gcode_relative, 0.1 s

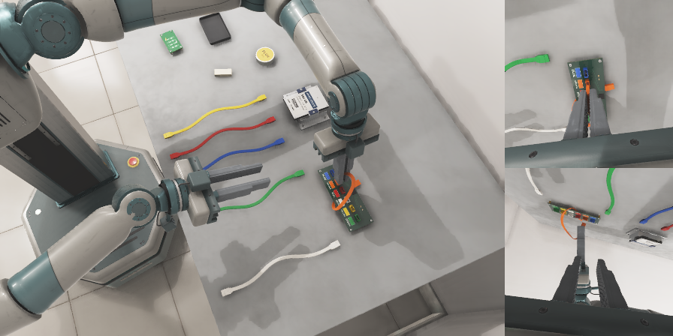R 471 456 955, 16 93 -32, -98 13 -12, 28. L 540 642 856, 26 -4 -97, 14 99 0, 5. Camera 726 291 1717, -34 20 -92, 52 85 -1

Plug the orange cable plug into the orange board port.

T2 G91 G1 X-0.5 Y0.9 Z-2.1 A0.0 B0.0 C0.0 S0.0
